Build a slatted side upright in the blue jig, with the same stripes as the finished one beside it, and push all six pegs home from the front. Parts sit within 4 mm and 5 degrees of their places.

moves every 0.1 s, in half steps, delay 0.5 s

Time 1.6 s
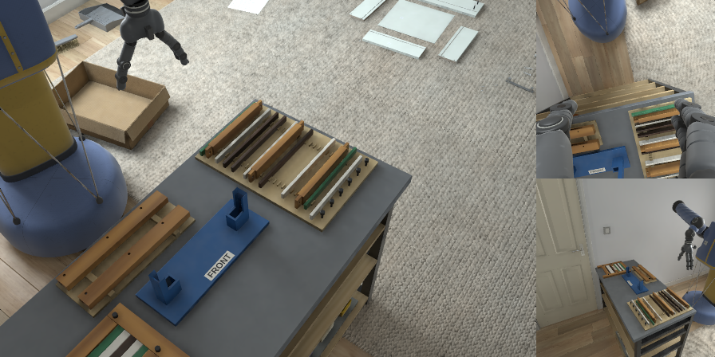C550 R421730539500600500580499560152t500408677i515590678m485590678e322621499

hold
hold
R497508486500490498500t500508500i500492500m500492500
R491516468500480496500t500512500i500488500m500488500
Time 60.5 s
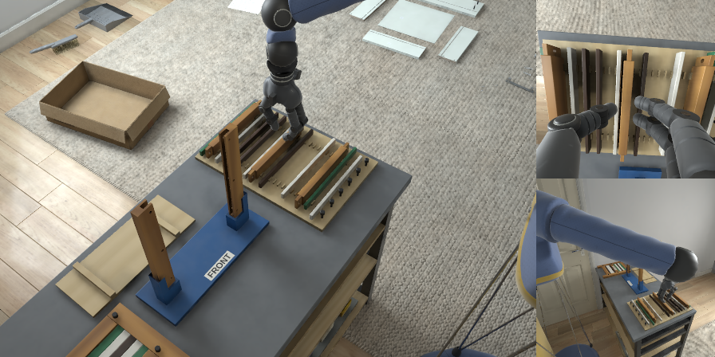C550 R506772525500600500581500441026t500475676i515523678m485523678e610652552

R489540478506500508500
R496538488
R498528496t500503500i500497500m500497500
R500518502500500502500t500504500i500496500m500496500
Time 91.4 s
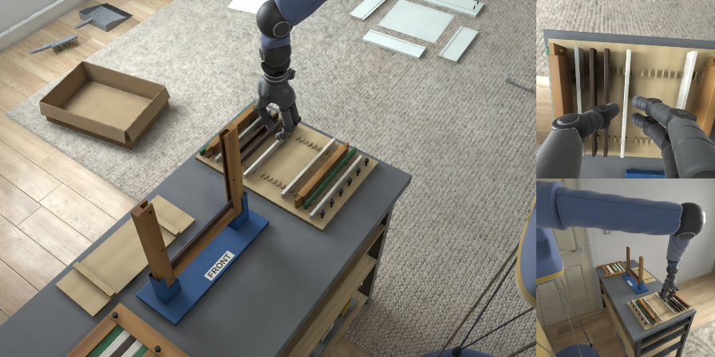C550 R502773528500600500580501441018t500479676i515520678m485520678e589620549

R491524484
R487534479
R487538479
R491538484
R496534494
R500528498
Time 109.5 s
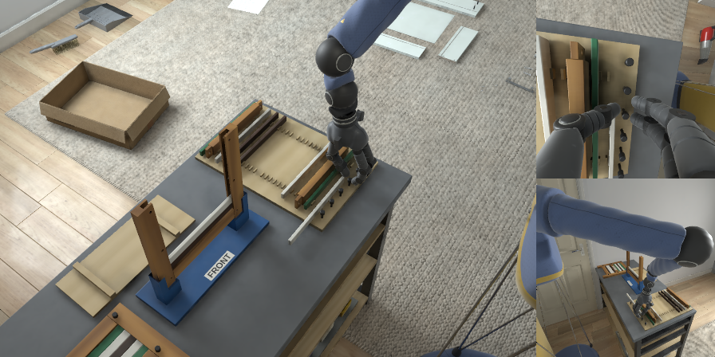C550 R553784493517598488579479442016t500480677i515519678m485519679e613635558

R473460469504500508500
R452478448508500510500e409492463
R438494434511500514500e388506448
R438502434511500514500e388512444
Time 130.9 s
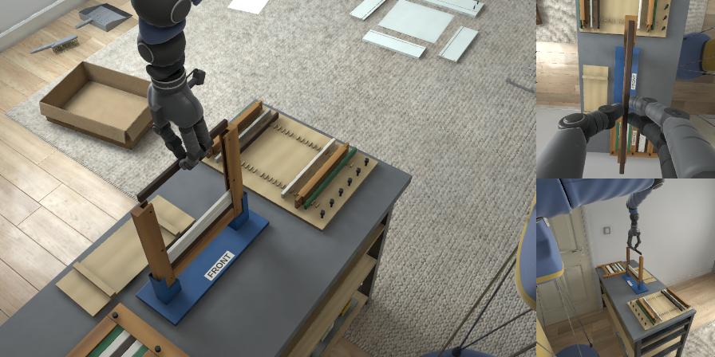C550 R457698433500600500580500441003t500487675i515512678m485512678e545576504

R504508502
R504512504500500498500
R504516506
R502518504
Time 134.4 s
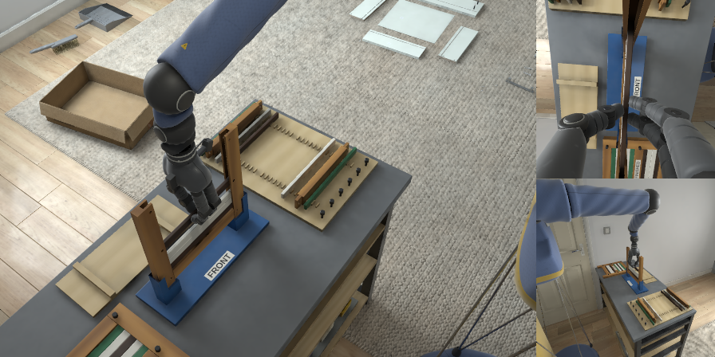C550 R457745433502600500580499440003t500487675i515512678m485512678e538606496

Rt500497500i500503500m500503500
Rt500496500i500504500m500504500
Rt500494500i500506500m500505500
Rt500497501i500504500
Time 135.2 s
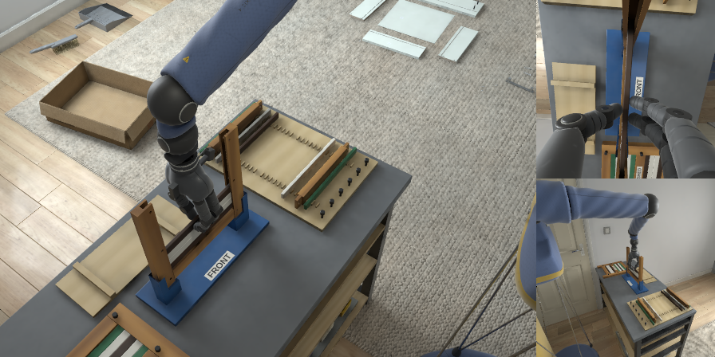C550 R457750433501600500580499440010t500483676i515516678m485516678e538610495

hold
hold
R502484502
R498466506
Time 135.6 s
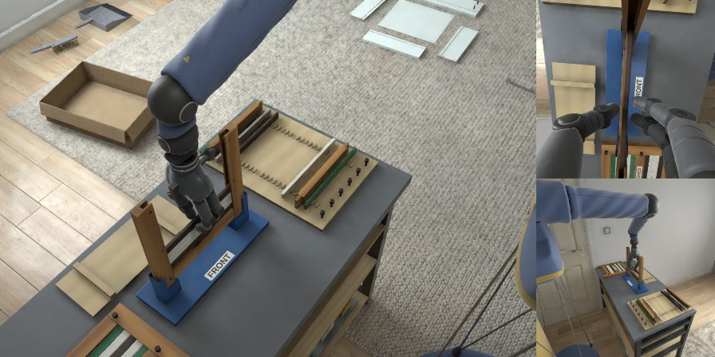C550 R457750433501600500580499440018t500479677i515519678m485520678e538610496

R475468525
R450480544
R434490558
R429494567500500502500e460514404
R453498582e469510425
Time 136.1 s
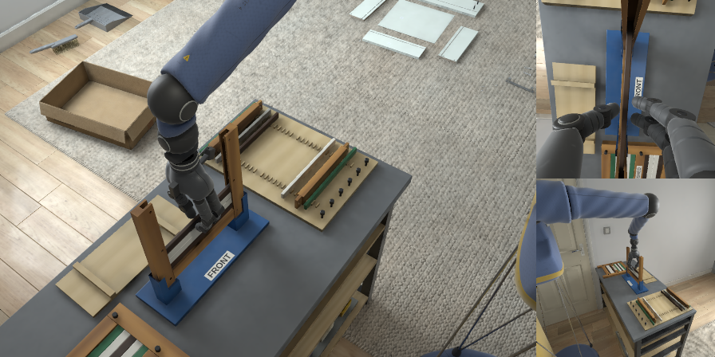C550 R457748433501600500580499440018t500479677i515519678m485520678e538609496

R485498593
R522502597500500502500
R551506592
R561510588
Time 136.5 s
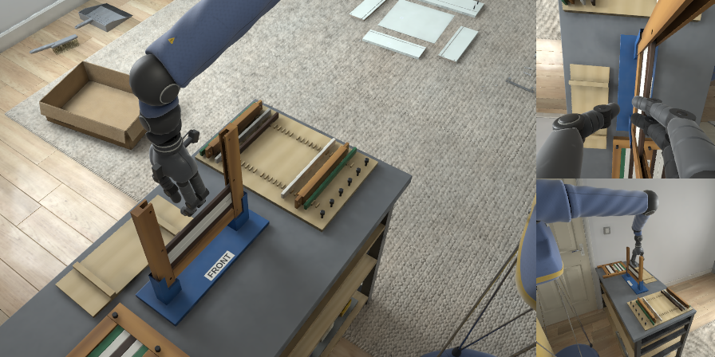C550 R447743441502600500580499440018t500479677i515520678m485520678e537606494

R563510586
R563510586e509498514
R561510584t500496500i500504500m500504500e506496512
R555516588e508500510
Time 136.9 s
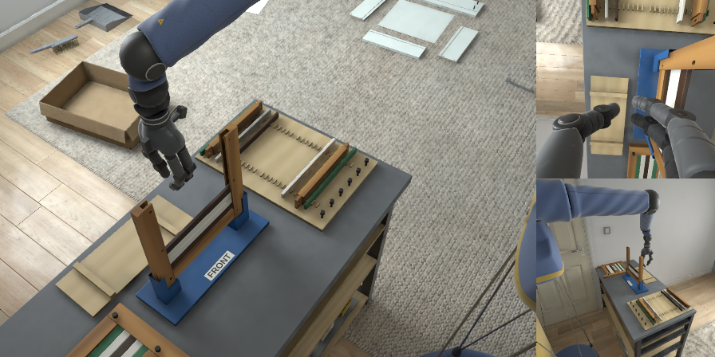C550 R442742460501600500580499440018t500479677i515519678m485520678e540605499

R551522592e502510506
R543530594e496514496
R528532595
R525546591e490546488
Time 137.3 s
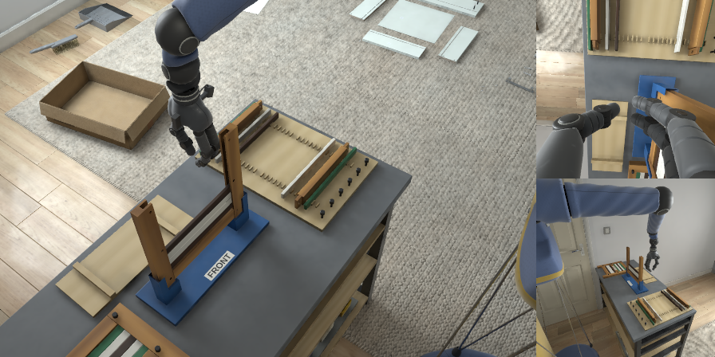C550 R455744479500600500580500440018t500479677i515520678m485520678e551603516

R516544595e494552488
R519546593
R517546593
R517546593
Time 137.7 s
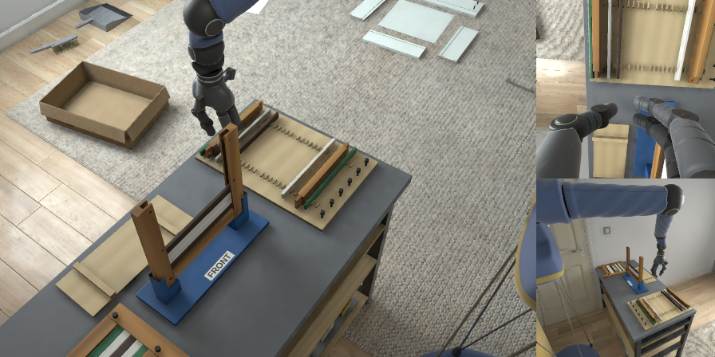C550 R466748499500600500580500440025t500475677i515523678m485523678e561603528

R515544591e485548475
R515540581e485550475
R513538571e477534469
R510526554
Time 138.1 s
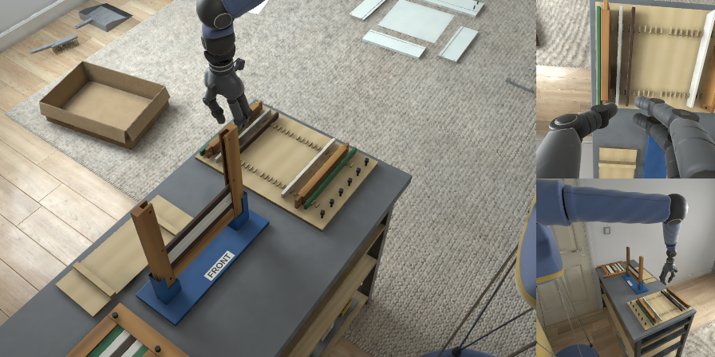C550 R470757519501600500580499440026t500475677i515523678m485524678e567613533

R507518536
R503508518
hold
hold
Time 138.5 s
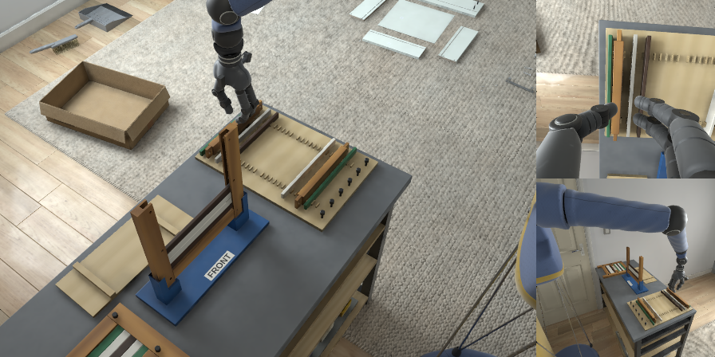C550 R474767539501600500580499441026t500475677i515523678m485524678e570624534

hold
hold
hold
hold
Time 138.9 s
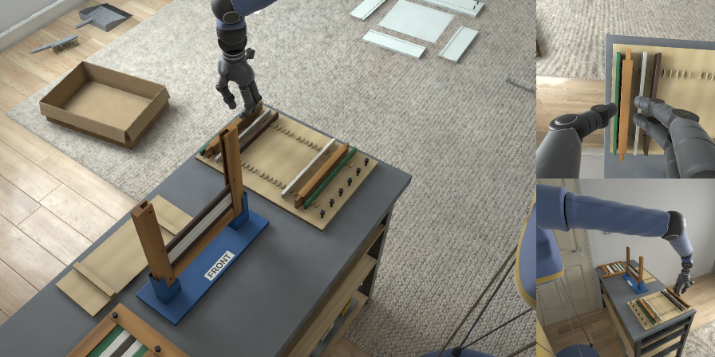C550 R475771548500600500580500440026t500475677i515523678m485524678e570628533

R500504498
hold
hold
hold
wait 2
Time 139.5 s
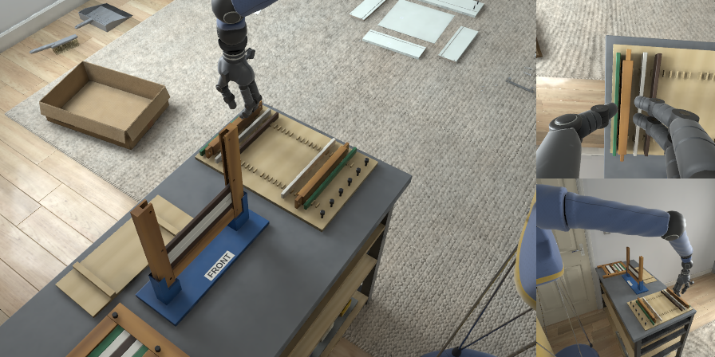C550 R475771548500600500580500440026t500475677i515523678m485524678e570628533

hold
R494514490
R485526477
R485536473
R489536484
R494534490
R502528498t500505500i500495500m500496500
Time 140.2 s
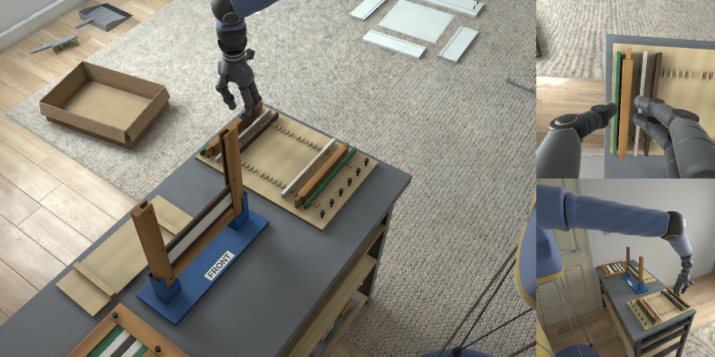C550 R474772548500600500580500440026t500475677i515523678m485524678e569628533

R502516500i500494500m500495500
R502506502t500505500
R502504500t500505500i500498500m500495500
Rt500502499i500498499m500499499
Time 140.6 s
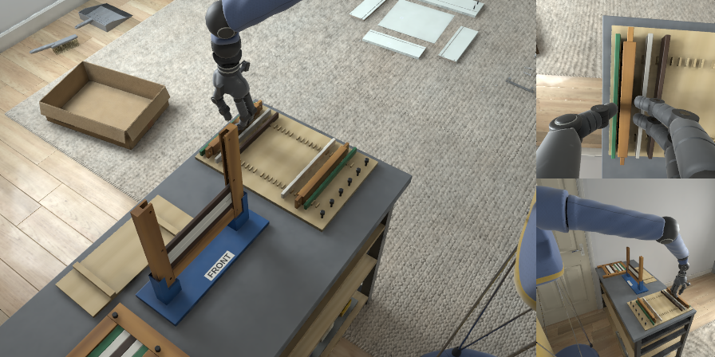C550 R471779543501600500580500440026t500475677i515523678m485524678e565634527

Rt500510496i500491497m500493498
Rt500518492i500484494m500487495
Rt500524489i500480492m500482493
hold
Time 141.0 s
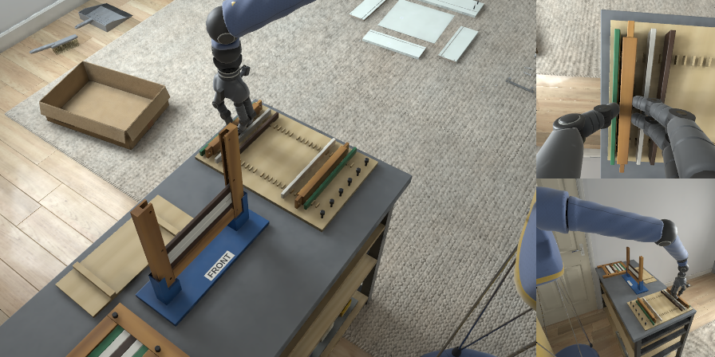C550 R471782543500600500580500440018t500479677i515519679m485520678e564637525

R504496500m500482493
R504484500
R502468502
R502454502
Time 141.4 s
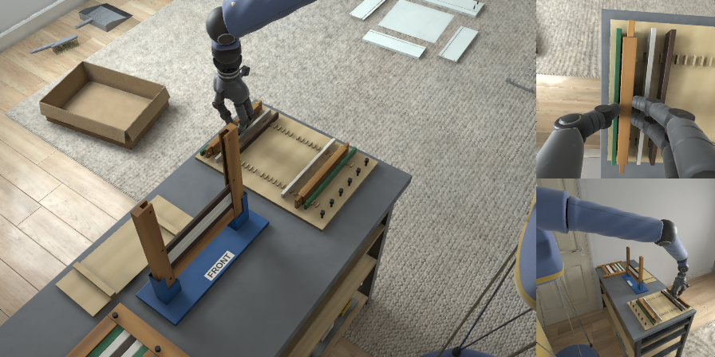C550 R471782543500600500580500440015t500481676i515518678m485518678e564637525

R504436496
R507420484
R507406470
R512406458e484424497
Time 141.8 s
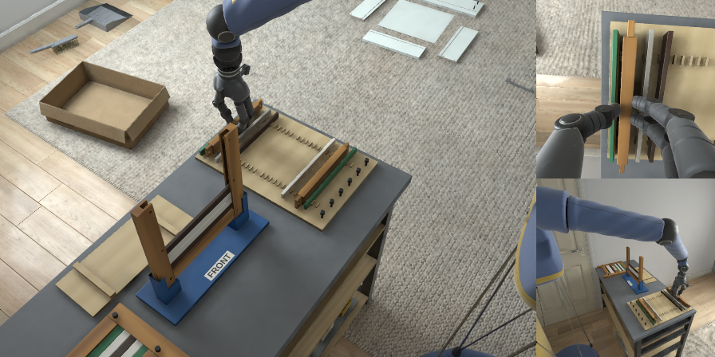C550 R471780542500600500580500440014t500482676i515518678m485518678e565635527

R512406454e480424491
R510406452e479430485
R512406452e479434483
R512408452e473436481
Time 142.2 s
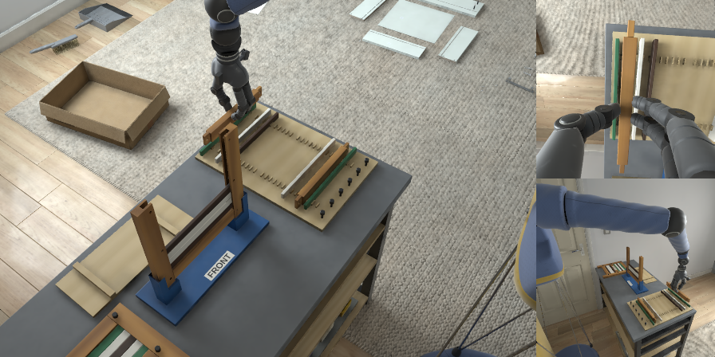C550 R471764540500600501580501440014t500482676i515518678m485518678e569624533

R512408452e471436477
R512406452e467438471
R512406450e463440467
R512408450e459444462
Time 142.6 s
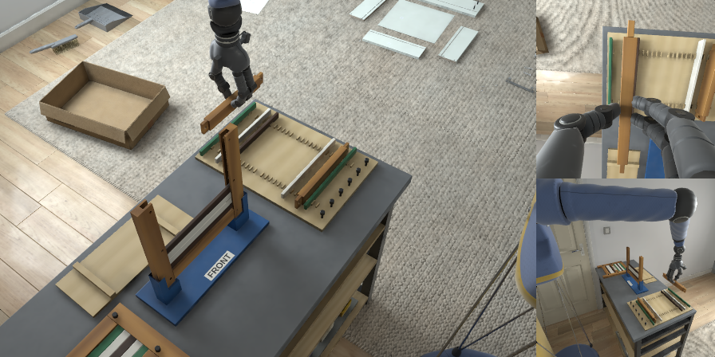C550 R473743529499600501580501440014t500482676i515518678m485518678e574608540

R508410448e458438458
R508416440
R507424430
R503434420
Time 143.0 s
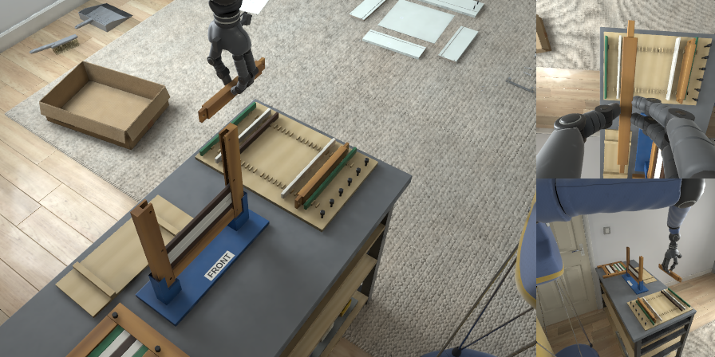C550 R475722518499600501580501440014t500482676i515518678m485518678e579594543

R499450412e421446423
R494464404e409442409
R492480398e403462404
R494494400e403488406
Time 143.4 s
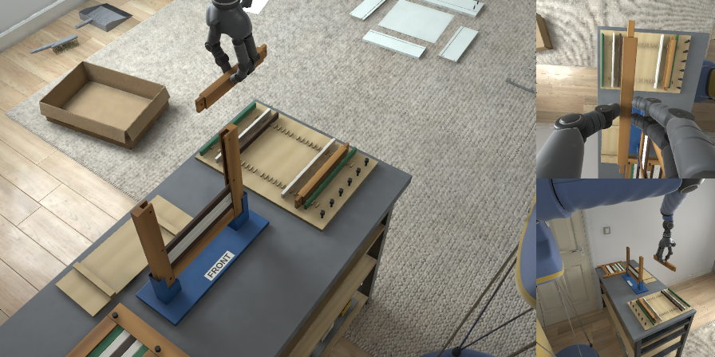C550 R477702504499600501580501440014t500482676i515518678m485518678e581583543

R490498400e403496404
R490500398
R490500398
R490502398
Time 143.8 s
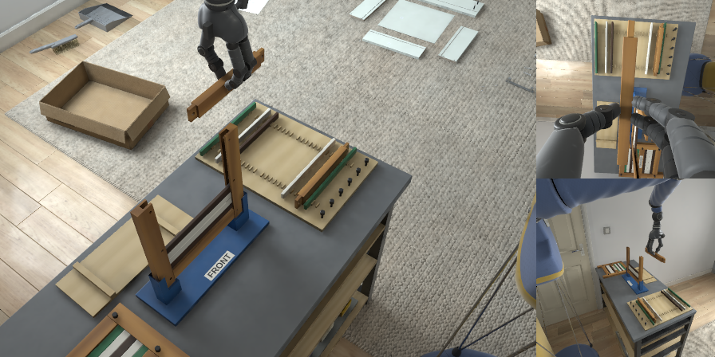C550 R476692483500600501580500440014t500482676i515518678m485518678e576572537

R488504403
R485508413e406508380
R483512431e414508385
R482512455
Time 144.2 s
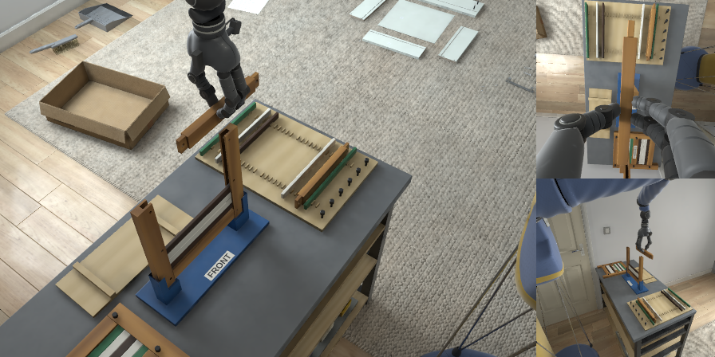C550 R473691460500600501580500440014t500482676i515518678m485518678e565571527

R489510480
hold
R502502504
hold
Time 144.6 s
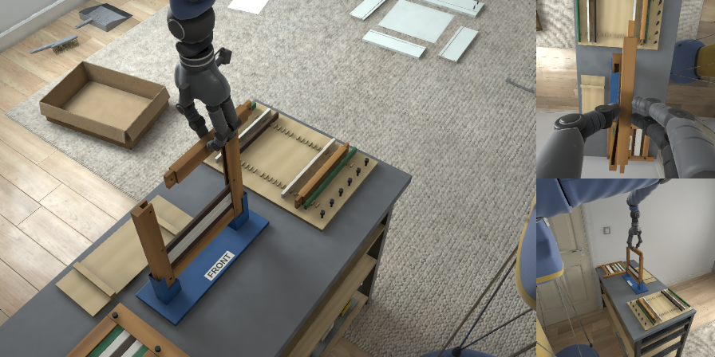C550 R469692438500600500580500440014t500482676i515518678m485518678e554572515

hold
hold
R502500504
R502500506
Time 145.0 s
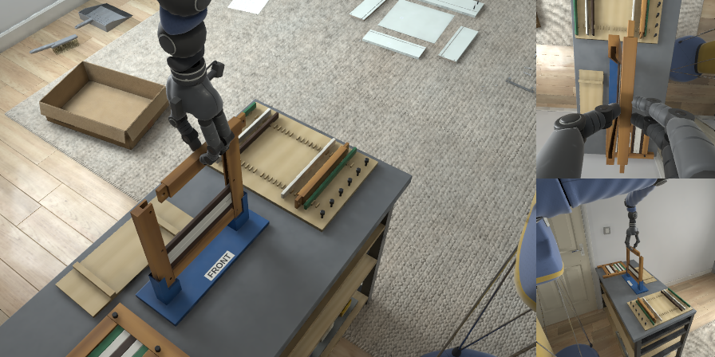C550 R467694434500600500580500440014t500482676i515518678m485518678e550573510

hold
R504502506
hold
hold
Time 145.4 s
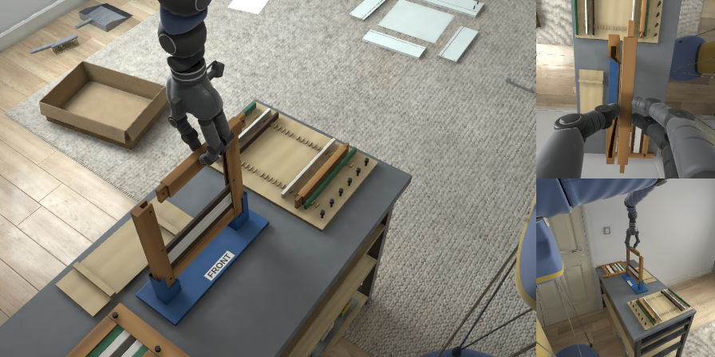C550 R467694433500600500580500440014t500482676i515518678m485518678e550574510

hold
hold
hold
R482500501502500498500
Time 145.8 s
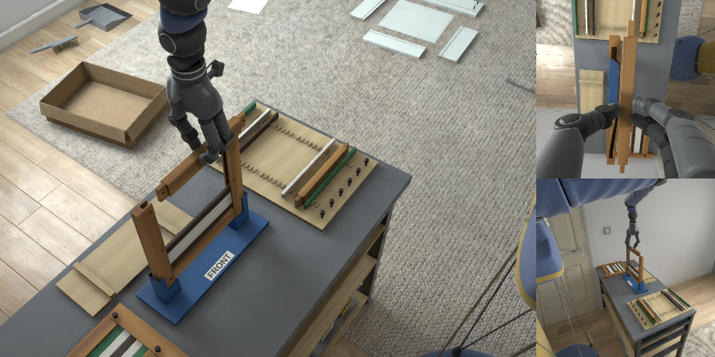C550 R467694434500600500580500440014t500482676i515518678m485518678e550574510

R464502499502500496500e428488379
R458502496502500494500e427476365
R464500499504500496500e433488373
R482502501
R498506504
R506506508
R506508506
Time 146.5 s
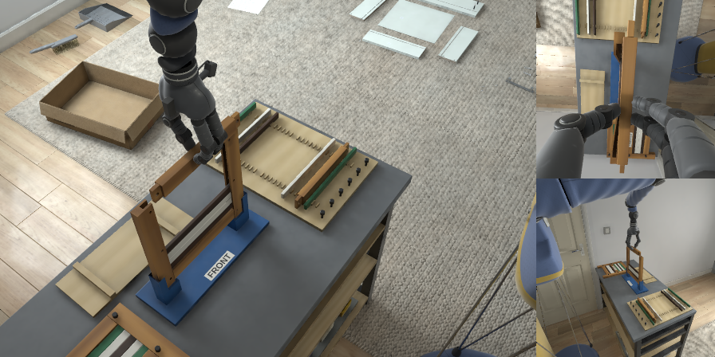C550 R462694434502600501580499440014t500482676i515518678m485518678e547572505

R502512502
R500516500
R500514500
R502512500498500502500
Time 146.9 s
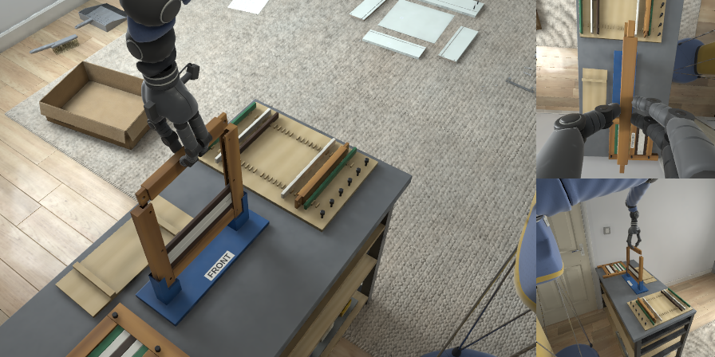C550 R457695433504600502580498440014t500482676i515518678m485518678e544570499

R504510504496500504500
R506512508494500504500
R506516506496500504500
R504520504
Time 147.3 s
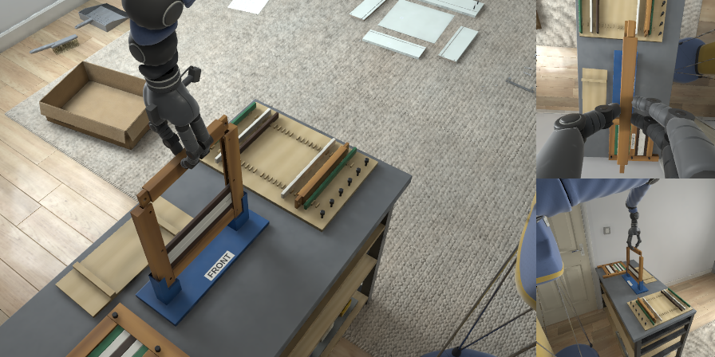C550 R457697433504600502580498440014t500482676i515518678m485518678e543571498

hold
R502504502
hold
hold
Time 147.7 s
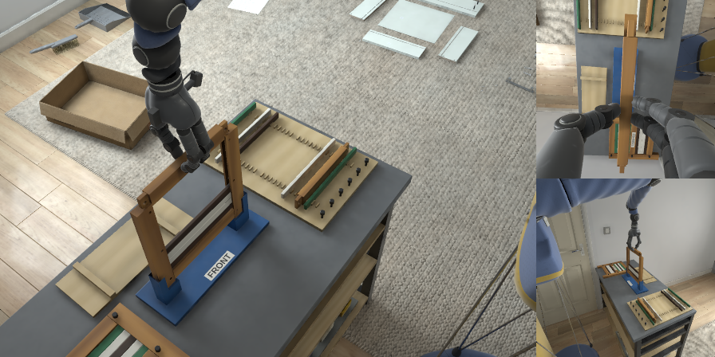C550 R457699433502600500580498440014t500482676i515518678m485518678e544573501

hold
hold
R504502506
hold
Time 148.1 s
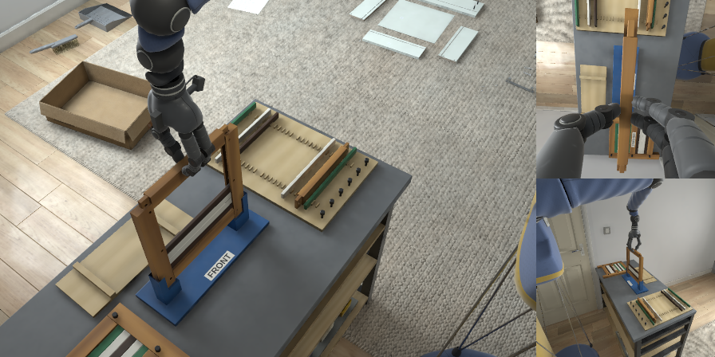C550 R457702433501600499580499440014t500482676i515518678m485518678e544575502

hold
hold
hold
hold
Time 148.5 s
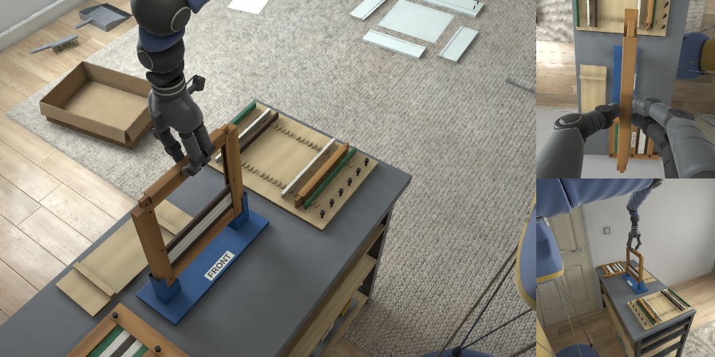C550 R457702433501600499580499440014t500482676i515518678m485518678e544575502

hold
R504518504
R504540504
R502560502
R502574502
R504588502e447562418
R502592504e449564418
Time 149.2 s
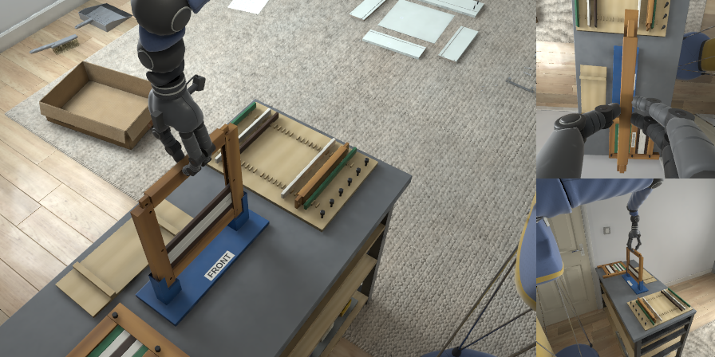C550 R457702433501600499580499440014t500482676i515518678m485518678e545575502

R504586502e453566422
R504576502e457562424
R504560502e459550424
R506544502
